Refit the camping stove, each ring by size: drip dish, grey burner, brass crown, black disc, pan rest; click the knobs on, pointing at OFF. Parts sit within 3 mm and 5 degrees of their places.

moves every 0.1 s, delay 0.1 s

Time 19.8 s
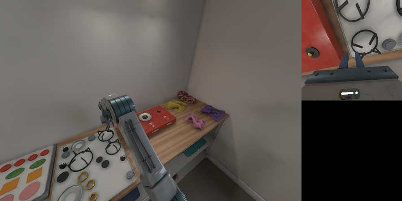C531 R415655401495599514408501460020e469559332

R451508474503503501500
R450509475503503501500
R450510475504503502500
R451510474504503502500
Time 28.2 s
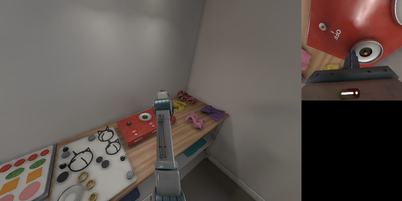C531 R532658459509596525405501531003e515578360

R500504500
hold
hold
R500502500500500500513
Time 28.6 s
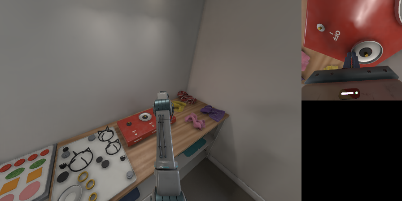C531 R532660459509596525405501531003e515579360

hold
R500501500
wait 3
R499492499
R497485495
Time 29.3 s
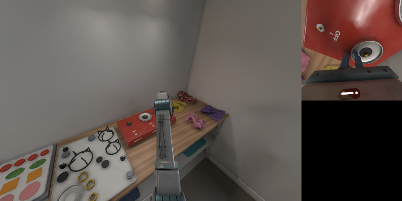C531 R532660459509596525405501531016e515578360

R487482483500499500500
R476486469499498500500
R468490460498497500500
R466494456498496501500
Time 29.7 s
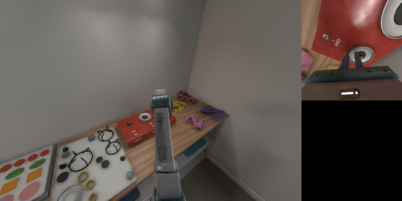C531 R523653448508597525404501528016e510565352

R465497455497496501500
R465498455497496501500
R464500455497496501500
R465501455497495500503
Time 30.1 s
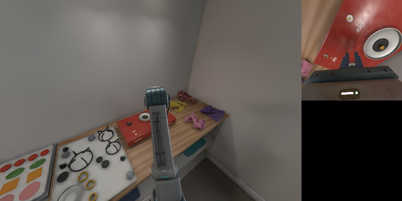C531 R510652431505597522403500523016e505554342

R465501455497495500500
R465501455497496501500
R465501455498496501500
R465502455498495500500
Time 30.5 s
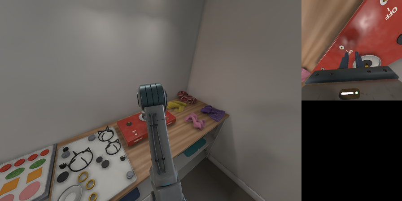C531 R495653412503598519401500517019e499545331

R465503455497495500500
R465503455497496500500
R465503455497496501500
R465503455497496501500
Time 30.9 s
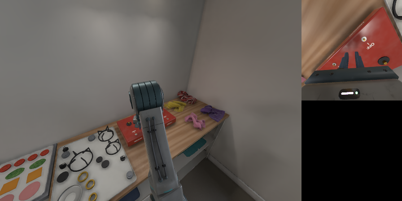C531 R480654393502599516400501510019e495539320

R465503456497496500500
R465504455497495500500
R465504455498495500500
R466504455498496500500
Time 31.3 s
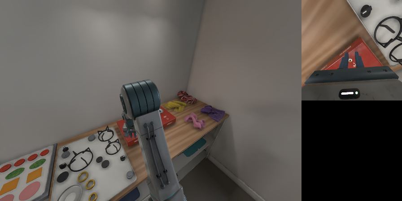C531 R465656374501599513400500503019e492536311

R465504455497496500500
R466505455497495500500
R466505456497495500500
R465505455497495500500
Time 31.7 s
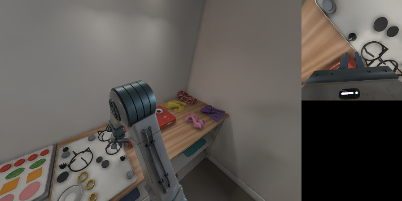C531 R451658355500600510400500496019e488534303

R465505455498496500500
R465506455498496500500
R466506455497496500500
R466506456497495500500
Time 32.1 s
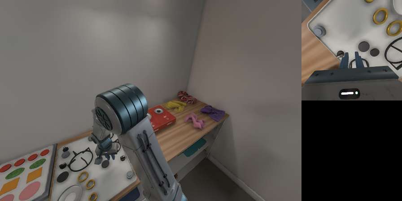C531 R436660336500600507400501490019e482534298

R466506456497495500500
R465507455498495500500
R465508456498496500500
R467509456498496500500
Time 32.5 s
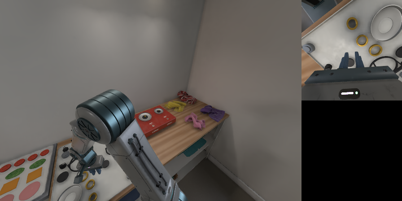C531 R421663317500600503401501483019e475537293

R470508461498497500500
R475508468498498501500
R482507477
R489505486
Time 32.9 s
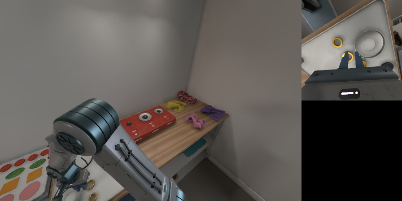C531 R409666302500600501402500480019e466540289

R495503493500499500500
hold
hold
hold
R500505500
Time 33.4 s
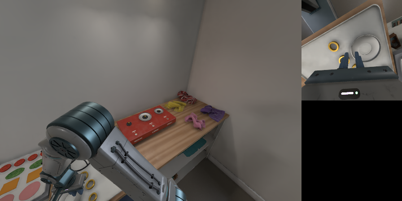C531 R407667299500600500402500479019e463542288

R501511501
R501516501
R500516501
R500513500
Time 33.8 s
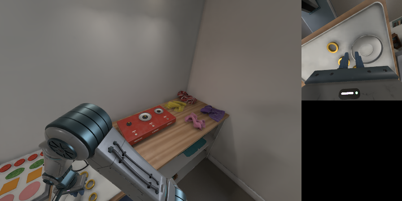C531 R407671300500600500402500479019e461543289

R500509500
R501505500
R501504500
hold
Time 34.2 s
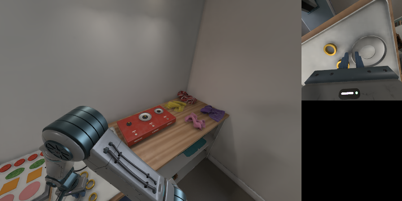C531 R407676300500600500402500479019e458546289

hold
R500500500500500500480
hold
hold
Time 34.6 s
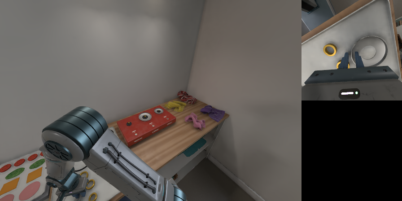C531 R407676300500600500402500479008e458546290

hold
hold
hold
R500492500
R501483503
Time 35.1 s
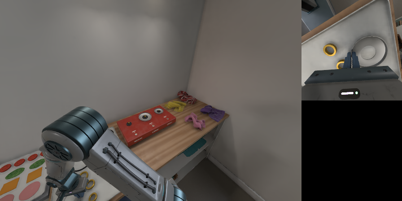C531 R407676300500600500402500479003e458546289

R506474513
R512471525
R518474537
R521479544
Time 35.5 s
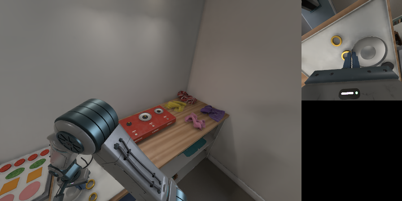C531 R411665307500600500402500479003e465541290

R523483547
R523485548
R523487548
R522489549
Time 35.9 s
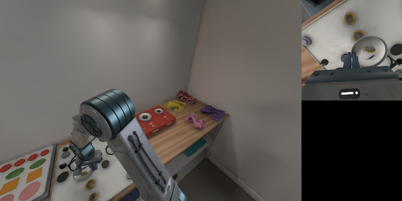C531 R421658329500600500402500479003e476537298

R523490549
R523491549
R524492549
R523493549
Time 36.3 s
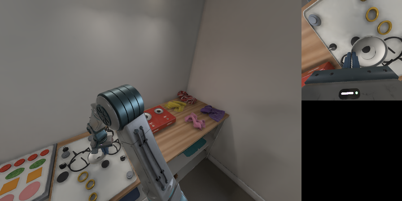C531 R430654347500600500402500479003e480537303

R523493549e509505523
R523494549500500500500
R523495550
R523496549
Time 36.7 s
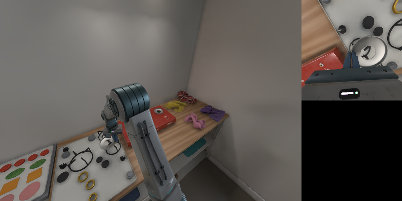C531 R441652370500600500402500479003e484540315

R523496549
R524496549
R524498550
R523499550
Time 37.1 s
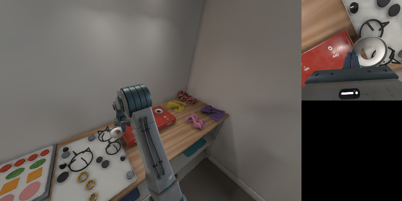C531 R450650389500600500402500479003e486544322

R523500549
R523501548
R520502542
R517504535
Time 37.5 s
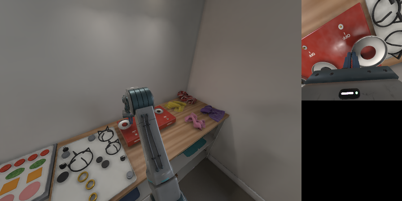C531 R460651409500600500402500479003e488551334

R512505525
R507505516
R503503508
hold
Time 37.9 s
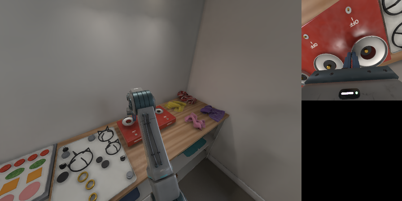C531 R464653419500600500402500479003e489558342

hold
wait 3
R499500499
hold
hold
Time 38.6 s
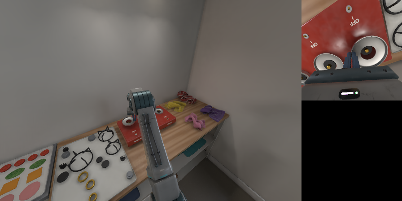C531 R464653419500600500402500479003e489558342

hold
R500507500
R500513500
R500516500
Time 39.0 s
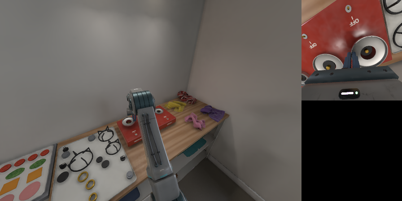C531 R464655419500600501402500479003e489559343

R501514500
R501511500
R500508500
hold
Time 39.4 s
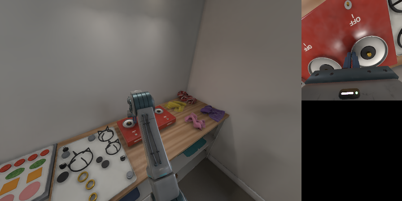C531 R464660419500600500402500479003e489561344

hold
R500500500500499500500
hold
hold
R500500500500500500513
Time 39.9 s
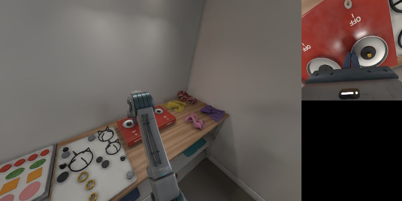C531 R464661419500600501402500478003e489561344

hold
hold
hold
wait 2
R499492500
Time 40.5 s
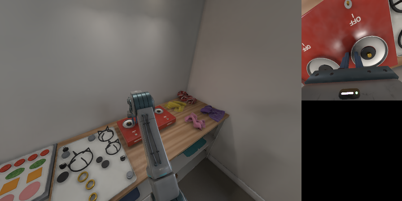C531 R464661419500600501402500478016e489561344

R495483498
R482477494501500500500
R467477488502499500500
R455479485
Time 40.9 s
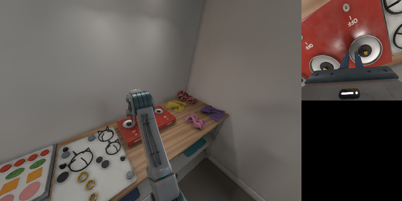C531 R459654417500600502402501478016e486558340

R451481483502498501540
R449485483503498501540
R448487483503498501530
R447489482503499501500
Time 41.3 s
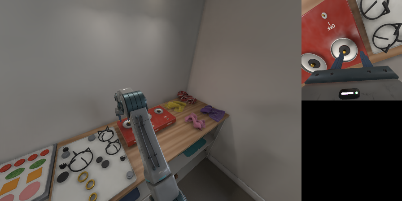C531 R441647411499600505403500476056e480556336

R448492482503499501500
R448494482503498501500
R447497482502498501500
R446501482502498501500
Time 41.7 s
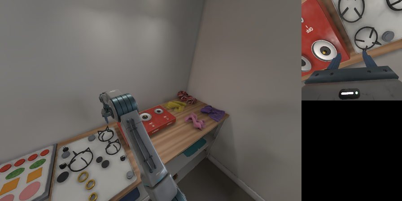C531 R419643404498600509404500474067e470558331

R447505483503498501500
R448511483503498501500
R450517483503499501500
R454526485503499501500
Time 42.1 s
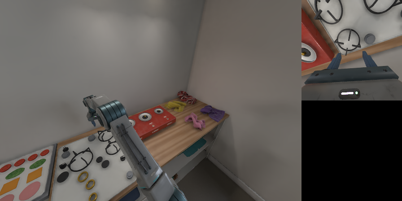C531 R394646396497599513404501471067e455568328

R459532487503498501500
R470536491502498501500
R481535494502499501500
R490527497
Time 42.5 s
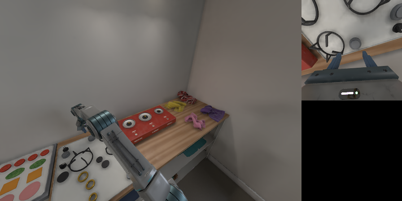C531 R379658391496599516405501469067e448577327

R495518498
R499509500
hold
hold
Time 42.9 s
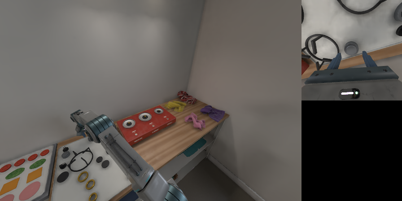C531 R376666390495598517405501469067e445582327

R500500500
hold
hold
R500508500
R500516500500499501500
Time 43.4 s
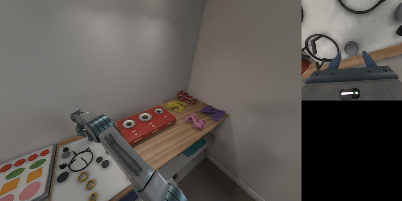C531 R376667390495598517405500469067e445582327

R500520500
R501517500
R501511500
R500507500
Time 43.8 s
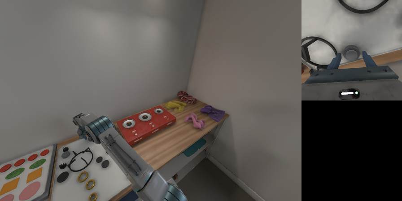C531 R376674390494598517405500468067e444585328

hold
hold
R500500500500500500470
hold
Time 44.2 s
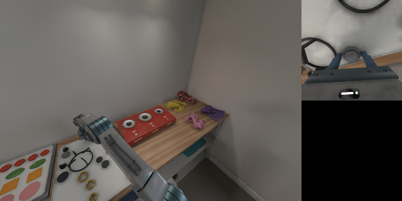C531 R376675390494598517405500468067e443585328

hold
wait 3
R501491500
R501480500
R504466502
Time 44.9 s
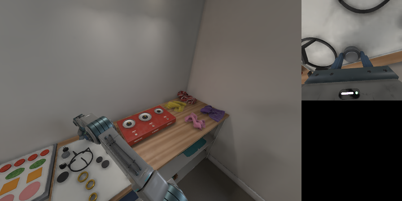C531 R376675390494598517405500468052e444585328

R508456504
R517451507
R525452511
R533457515
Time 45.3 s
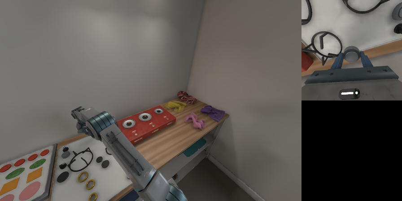C531 R381655392494598517405500468052e451572327

R539463518
R544470519
R547476521
R548482522
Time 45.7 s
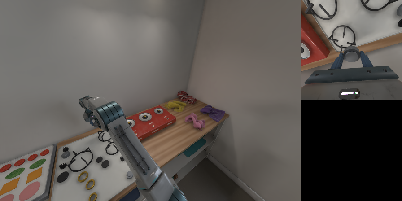C531 R396642399494598517405500468052e459563327

R549486523500501499500
R551490523
R551493523
R552496524
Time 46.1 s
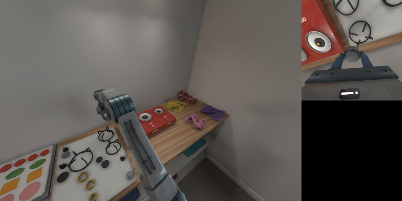C531 R416636408495598517405500469052e471556330

R552498524
R552500524
R551503523
R551506523
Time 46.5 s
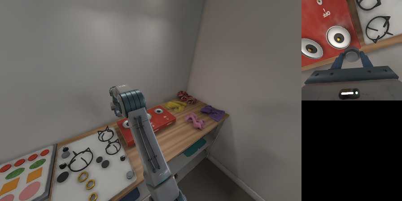C531 R438635418495598517405500469052e481553333

R551508523
R551510523
R550512523
R549516523
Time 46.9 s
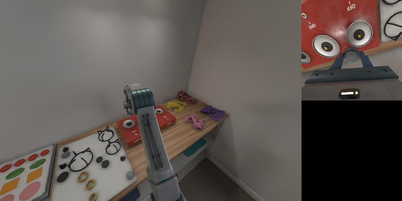C531 R460638428495598517405500469052e490554338

R547519522
R541521519
R533521515
R521518509
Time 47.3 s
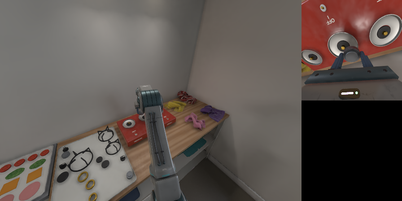C531 R479646437495598517405500469052e499559345

R512514505
R505507502
hold
R500500500
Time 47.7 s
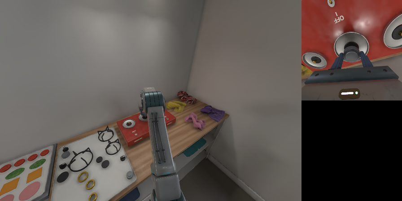C531 R486652439495598517405501469052e501562348

hold
hold
R500504500
R500509499
R500510499
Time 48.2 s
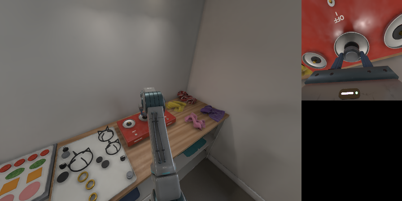C531 R486652440495598517405501469052e501562349

R500508500
R500506500
R500506500
R500506500
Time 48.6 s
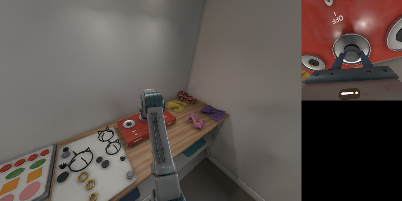C531 R486656439495598517405501469052e501563350

R500506500
hold
hold
hold
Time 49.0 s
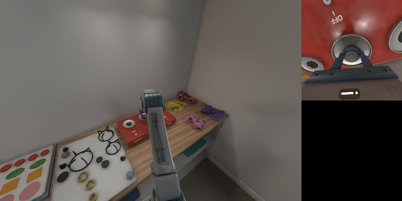C531 R486659439495598517405501469052e501564350

hold
R500501500500500500513
hold
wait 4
R500491500
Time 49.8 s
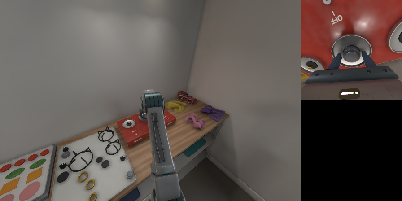C531 R486659439495598517405501469065e501564350

R499483496500501500500
R497481481500506500500
R494487465501511500500
R492492456502515500500
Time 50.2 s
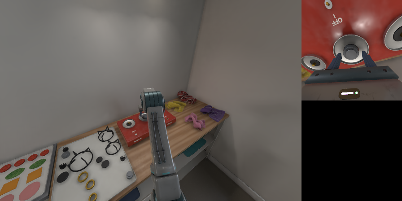C531 R485653434496598518403501474065e499556343

R493496454502517500500
R494499454502519500500
R494500454501520500486
R493500454501520500500
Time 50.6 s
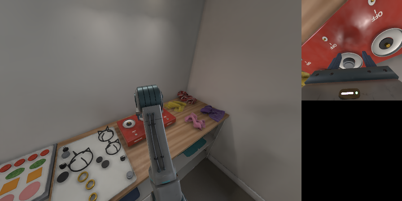C531 R482652418500598521400501496065e495547332

R493501454502519500500
R493502454502519500500
R493503454502519499500
R493503454501519499500
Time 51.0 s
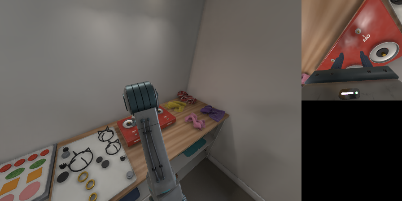C531 R479652398506597524403500524051e490539317

R494503454501520499500
R494504454502520499500
R494505454502520499500
R493505453501520499500
